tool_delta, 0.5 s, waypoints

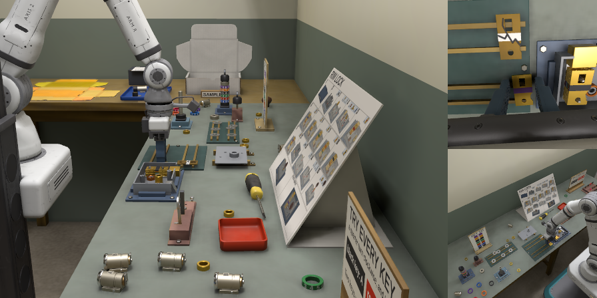R -160 428 1305, 0 100 0, 4 0 -100, 36. Base. Camera 452, 0 29 96, 100 0 0

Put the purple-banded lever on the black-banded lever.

R500500500500500499464
